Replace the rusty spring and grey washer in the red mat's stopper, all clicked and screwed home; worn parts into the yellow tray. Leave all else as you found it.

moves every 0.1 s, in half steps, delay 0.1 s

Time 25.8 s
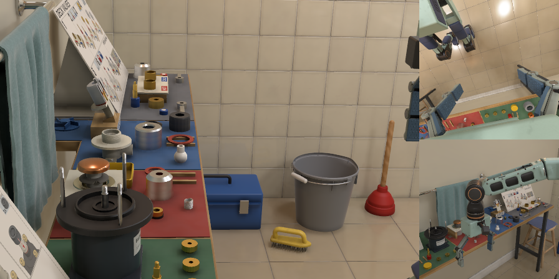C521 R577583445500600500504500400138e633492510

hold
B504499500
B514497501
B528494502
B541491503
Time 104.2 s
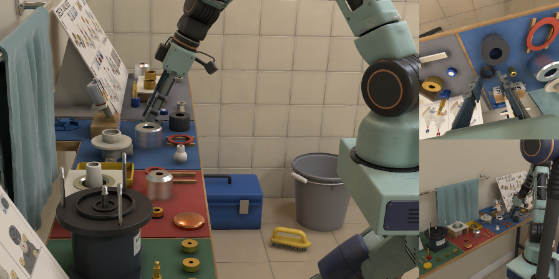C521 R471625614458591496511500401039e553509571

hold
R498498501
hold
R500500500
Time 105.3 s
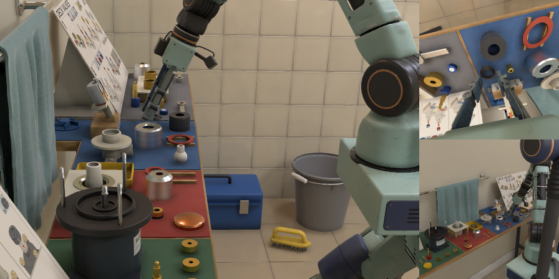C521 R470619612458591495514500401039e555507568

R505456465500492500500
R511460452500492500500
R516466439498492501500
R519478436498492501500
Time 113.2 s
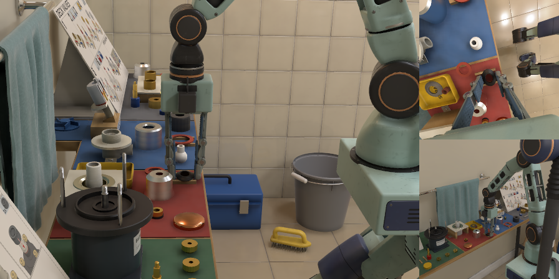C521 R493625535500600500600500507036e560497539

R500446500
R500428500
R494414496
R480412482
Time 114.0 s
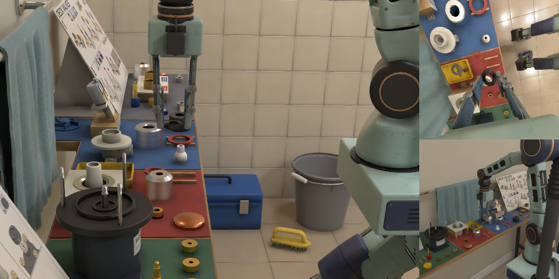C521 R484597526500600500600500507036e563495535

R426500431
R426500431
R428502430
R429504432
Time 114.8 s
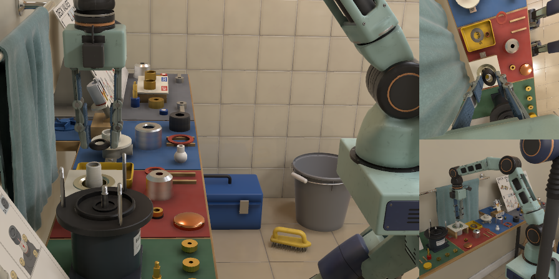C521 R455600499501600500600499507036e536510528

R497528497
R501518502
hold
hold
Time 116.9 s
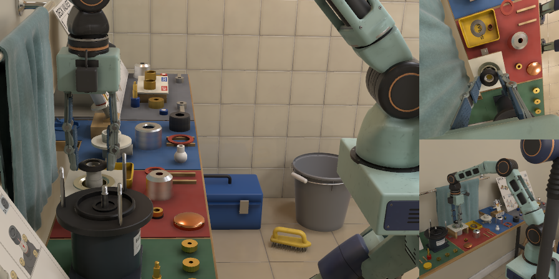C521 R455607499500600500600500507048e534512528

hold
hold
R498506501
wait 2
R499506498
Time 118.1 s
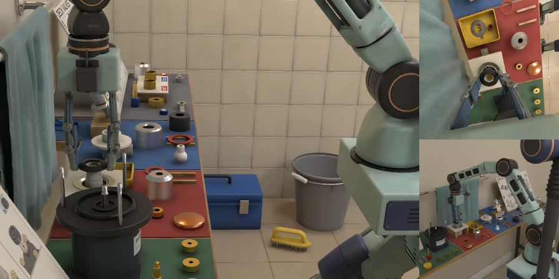C521 R455607499500600500600500507048e534512528

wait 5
R502500499
hold
hold
R502510499
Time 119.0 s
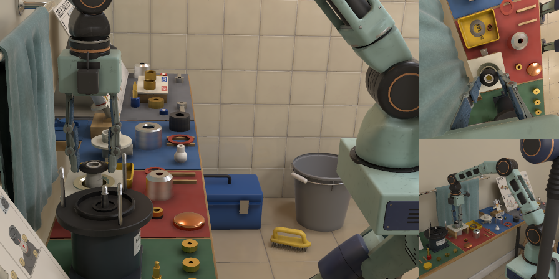C521 R455608499500600500600500507048e534512528

R502520499
R502526499
R500528500
R500528500
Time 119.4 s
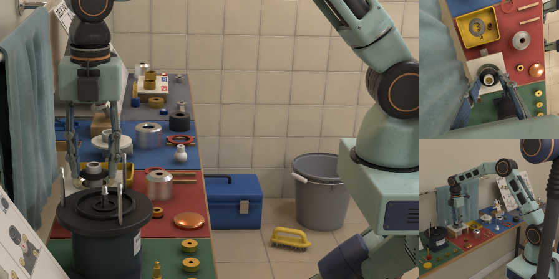C521 R455612499500600500600500507048e533513528

R500524500
R502520499
hold
hold
R502514499
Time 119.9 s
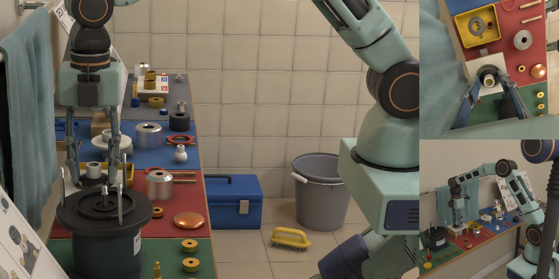C521 R455613499500600500600501507048e532513528

R502506499
R502500499
R502496499
R502494499
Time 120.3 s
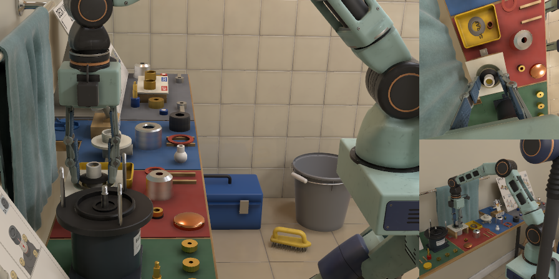C521 R455613499500600500600500507048e533513528

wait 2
R502494499502500499518
hold
R502494499500500500500
hold
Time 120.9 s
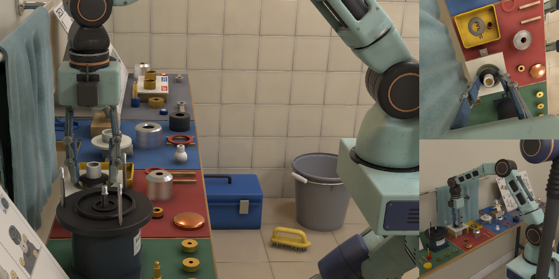C521 R455612499500600500600500507066e533513528

hold
hold
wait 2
R500484500
R500468500
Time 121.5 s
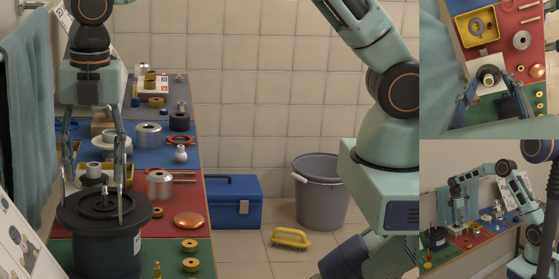C521 R455612499500600500600500507066e533512528

R499456498
R502456499500498500500
R518458497500496500500
R538468493500492500500
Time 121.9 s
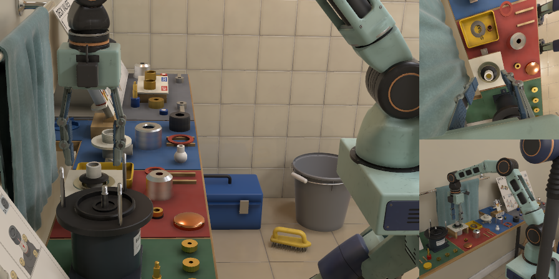C521 R456603499500600500600500508066e537509528

R564480487500490500500
R584488483500488500500
R594494481500486500500
R596500482501484497500
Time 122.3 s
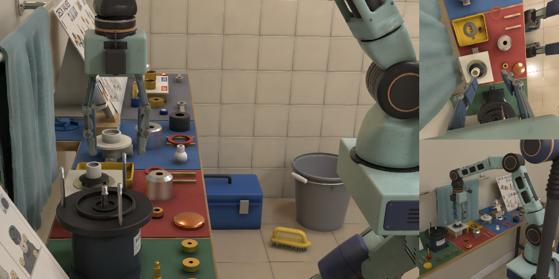C521 R471599495499600500599501516066e550501528

R594508482501486497500
R590522482499486498500
R576546484499486498500
R554568489501486497500
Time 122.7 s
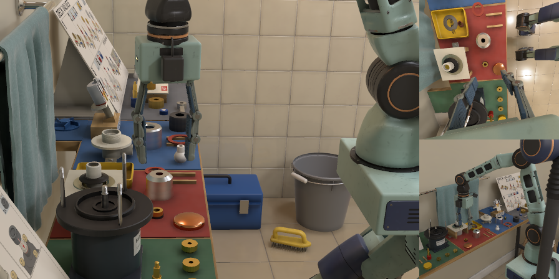C521 R491602491499600500596501527066e563495528

R528578495501490497500
R510574498
R504556498
R500536500
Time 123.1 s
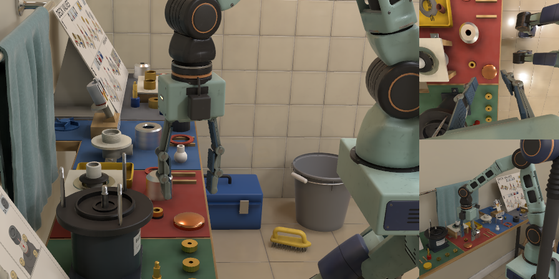C521 R496618490500600500595500532066e557498527

R500518500
hold
hold
hold
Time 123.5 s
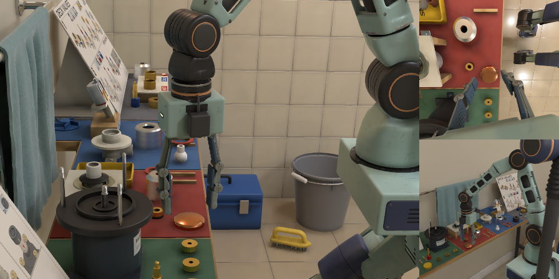C521 R496621490500600500595500532066e555498527

hold
R500514500
R502528499
R502534499
R500530500
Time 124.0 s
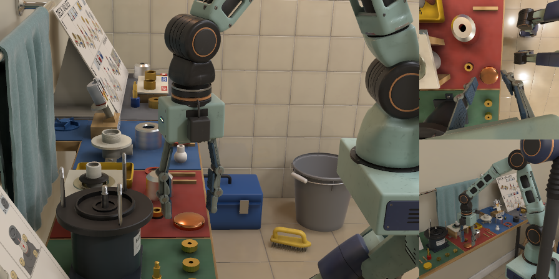C521 R496626490500600500595500532066e553500526

R500518500
hold
hold
R500502500500500500474
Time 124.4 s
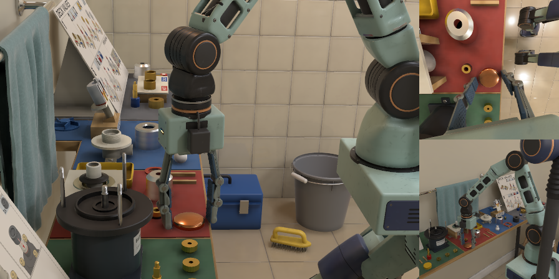C521 R496628490500600500595500532066e551500526

hold
hold
hold
hold
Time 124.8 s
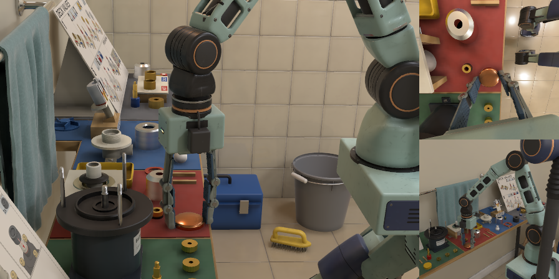C521 R496628490500600500595500532053e552500526

hold
hold
hold
R501486502
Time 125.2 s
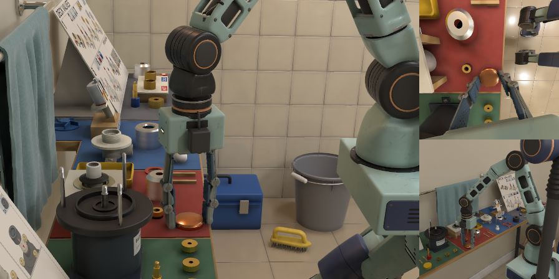C521 R496628490500600500595500532052e552500526

R501468502
R500442500500494500500
R499426498500486500500
R496412500500476500500
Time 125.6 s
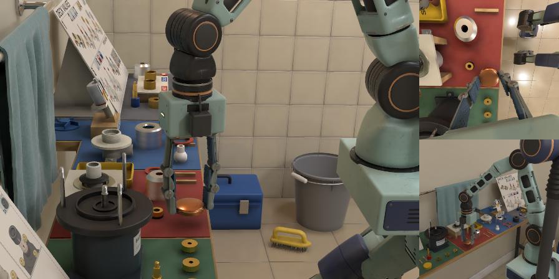C521 R496614490499600500592500539052e559497527

R490408502499470498500
R470414506499466498500
R446430510500464500500
R422458515502464499500
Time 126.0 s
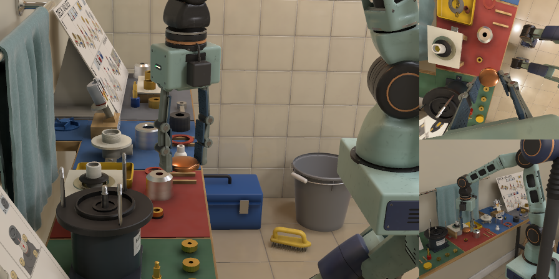C521 R490598491500600500581500559052e562496529

R410482518502466499500
R402496519500466500500
R403502521498466501500
R406506519499470503500
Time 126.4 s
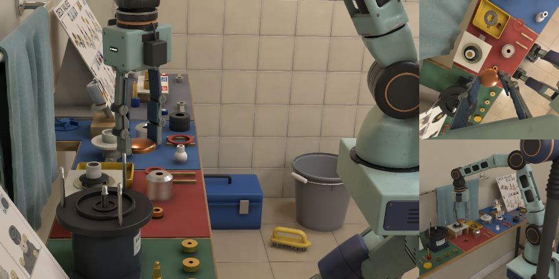C521 R467596496501600500561500579052e546503531

R414510518501478502500
R437514511501488502500
R462522507
R484526502
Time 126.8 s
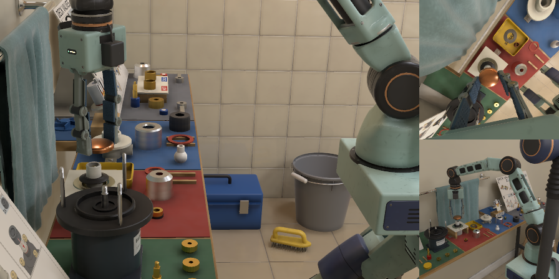C521 R455600498501600500554500584052e534511532

R494526500
R500516500
hold
R500500500
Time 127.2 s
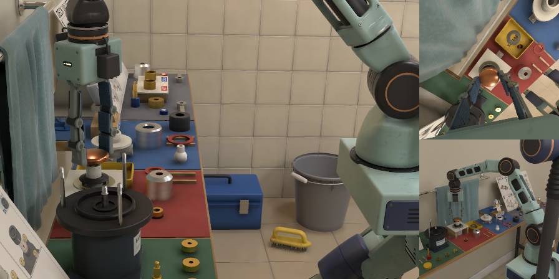C521 R455602498500600500555500584052e534512532

hold
hold
hold
R500508500
R500518500
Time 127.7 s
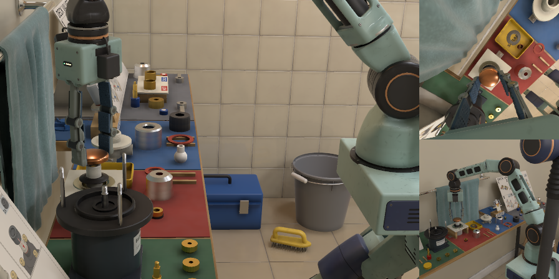C521 R455603498500600500555500584052e533512532

R500522500
R501518502
R501510502
hold
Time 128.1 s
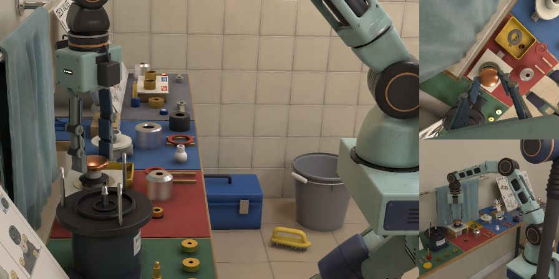C521 R455606498499600500555501584052e533512532

hold
R501510502502546499500
R501510502502590499500
R500510500502606499500
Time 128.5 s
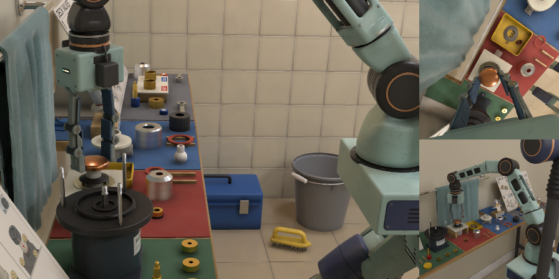C521 R455606498500600500578500562052e534512530

R498510501500610500500
R499504498498608501500
R500504500500610500500
R499504498500608500500
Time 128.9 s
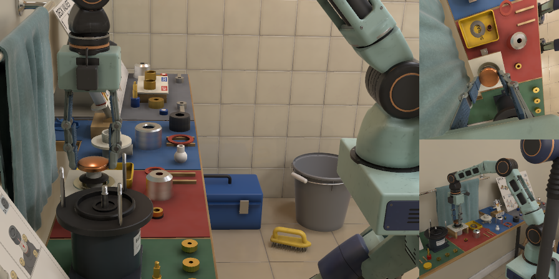C521 R455606499500600500599500486052e535511525

R500504500500608500500
R502504499500608500500
R502504499500608500500
R501504497500608500500
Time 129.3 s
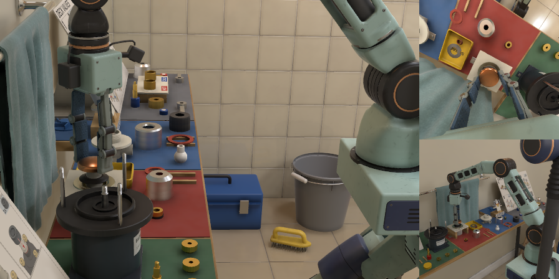C521 R455606499500600500558501419052e536510520

R501504497499608498500
R501504497500606500500
R501504497500606500500
R501504497498606501500
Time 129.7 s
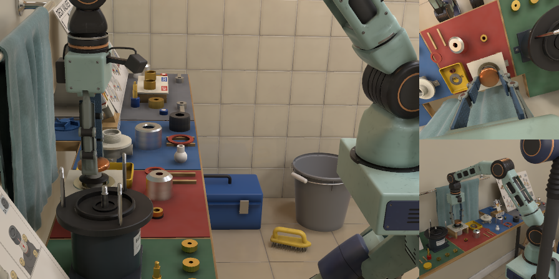C521 R455606499500600500481500402052e537511516

R501504497500606500500
R501502497500608500500
R501502497500610500500
R501502497500608500500
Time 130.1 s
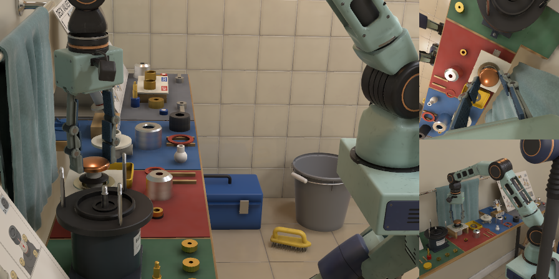C521 R455607499500600500416500446052e538511511

R500502496500608500500
R500502496500606500500
R500502496500600500514
R500502496500560500500
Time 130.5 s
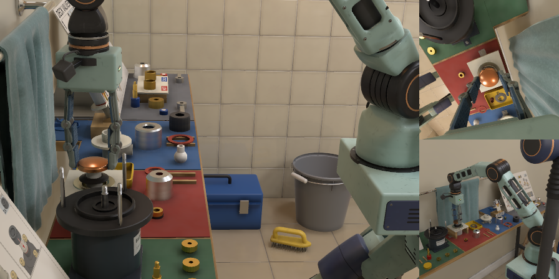C521 R455607499500600500402500521054e539512506

R499502498500522500500
hold
R501500502500492500500
R501500502500456500500
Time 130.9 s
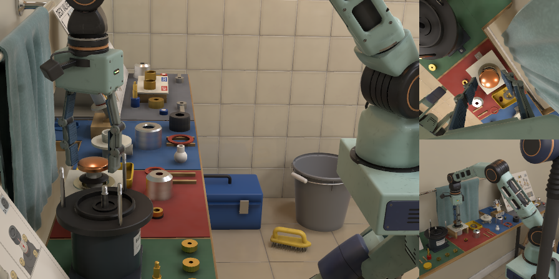C521 R455607498500600500403500525066e539512506

R500502500500416500500
R500504500500396500500
R500502500500392500500
R498502501500394500500
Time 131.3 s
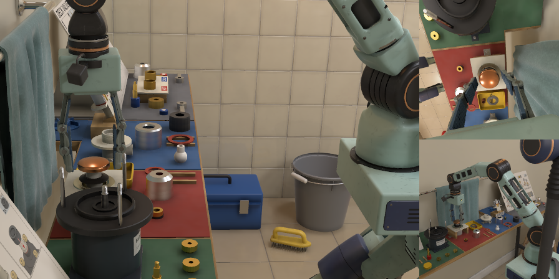C521 R455607499500600500408500460066e538511510

R498502501498392501500
R500502500498394501500
R500502500500394500500
R499504498500392500500
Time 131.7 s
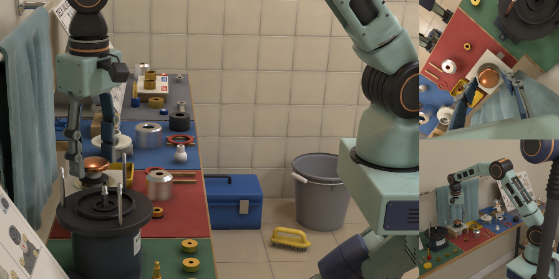C521 R455608498500600500477500403066e537511515

R500504500500394500500
R502502499500394500500
R500500500500394500500
R500502500500394500500
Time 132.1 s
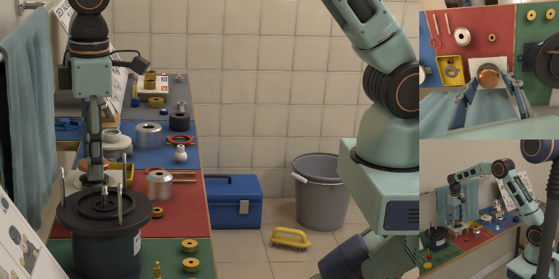C521 R455608499500600500546500411066e536511520

R500502500500394500500
R500500500500396500500
R500500500500394500500
R500500500500392500500
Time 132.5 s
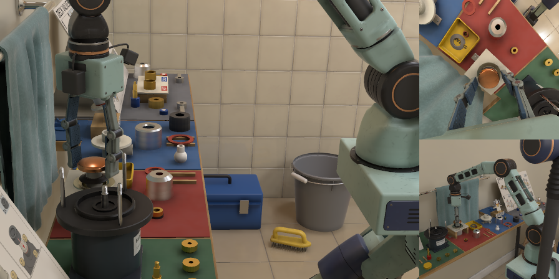C521 R455609499500600500595500470066e534511525

R500500500500392500500
R500500500500392500500
R500500500500394500500
R500500500500392500500
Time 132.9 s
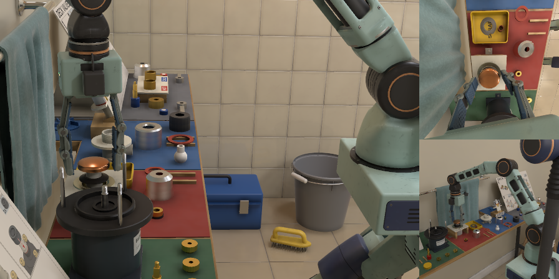C521 R455608499500600500587500549066e533512530

R500500500500402500474
R500500500500436500500
hold
hold
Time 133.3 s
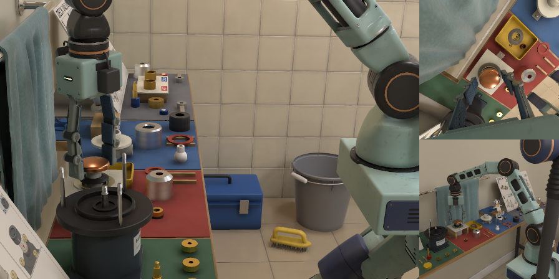C521 R455608499500600500554500584067e532513533

hold
hold
hold
hold
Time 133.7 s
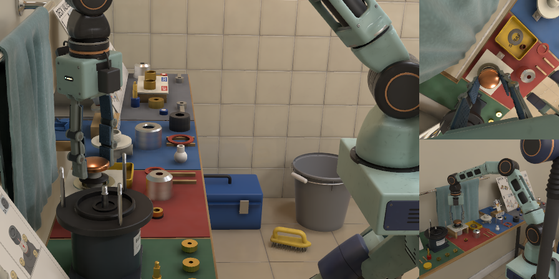C521 R455608499500600500555500584053e532513533

hold
hold
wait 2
R499500498500544500500
R499500498500590500500
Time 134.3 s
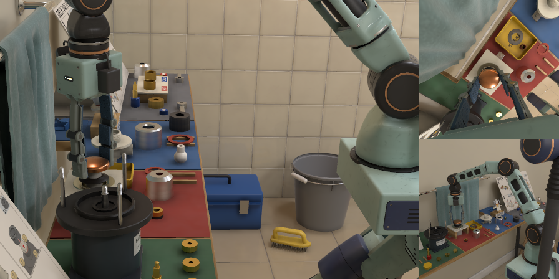C521 R455608499500600500558500582052e532513532

R499500498500608500500
R499500498500606500500
R499500498500608500500
R499500498500606500500
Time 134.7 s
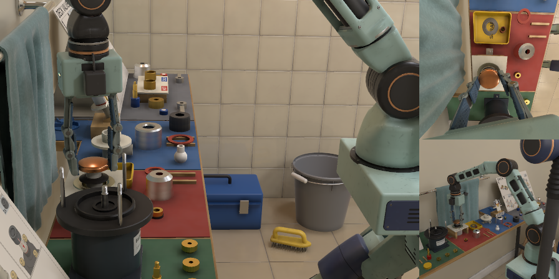C521 R455608499500600500599500516052e534512527

R499500498500608500500
R499500498500606500500
R499500498500606500500
R499500498500606500500
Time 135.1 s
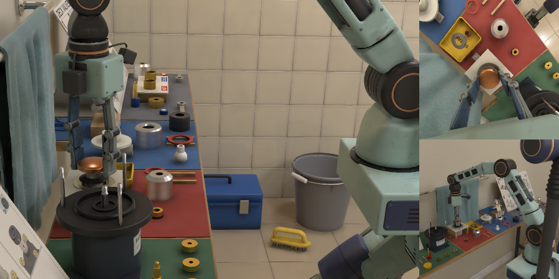C521 R455609499500600500580500439052e535511522

R499500498500608500500
R499500498500606500500
R499500498500604500500
R499498498500606500500
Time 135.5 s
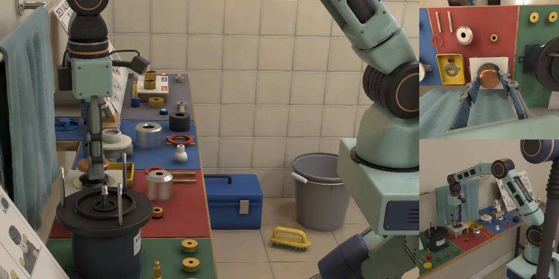C521 R455609499500600500511500401052e536511517

R499498498500608500500
R499498498500606500500
R499498498500606500500
R499498498501608502500
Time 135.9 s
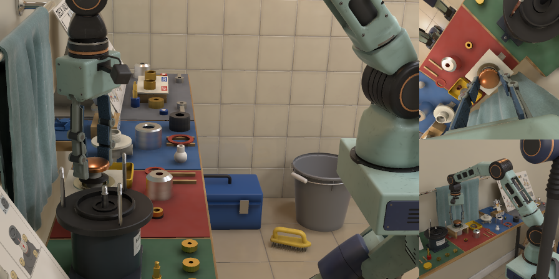C521 R455609499500600500436500423052e537511512

R499498498501610502500
R499498498500610500500
R499498498500608500500e505506470
R499498498501600502514
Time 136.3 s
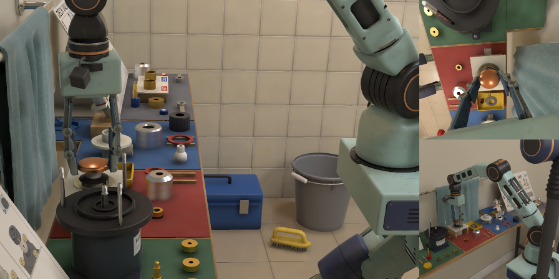C521 R455609499501600500400501494052e538512507

R499498498501562502500
R498498501500522500500
hold
R500500500500492500500
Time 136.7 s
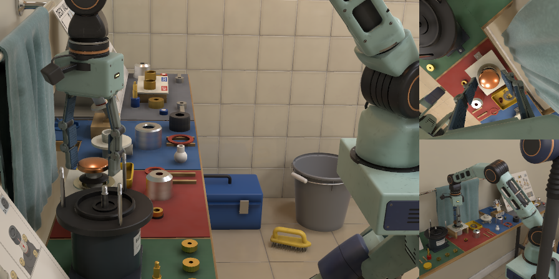C521 R455608499500600500405500531067e539513505

R502502499500454500500
R501500502500414500500
R499500503500396500500
R500500500500394500500
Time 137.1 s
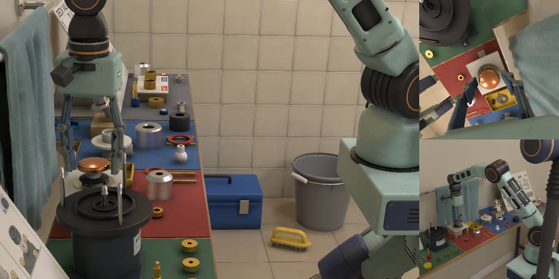C521 R455608499500600500401500488067e538512508

R502500499500394500500
R502500499500392500500
R500500500500394500500
R500500500500394500500
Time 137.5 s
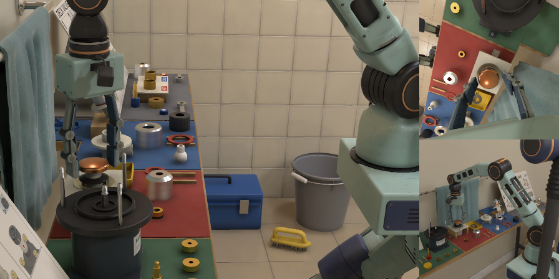C521 R455609499500600500448500414067e538511513

R500500500500394500500
R500500500500392500500
R500500500499392498500
R500500500500392500500
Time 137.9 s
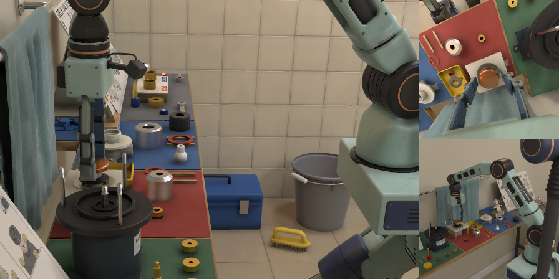C521 R455608499500600500516500401067e536511518

R500502500500394500500
R500500500500394500500
R500500500500394500500
R500500500500394500500
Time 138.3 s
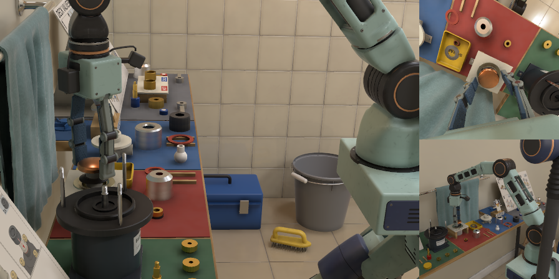C521 R455609499500600500582500443067e535511523

R500500500500392500500
R500500500500392500500
R500500500500392500500
R500502500500396500500
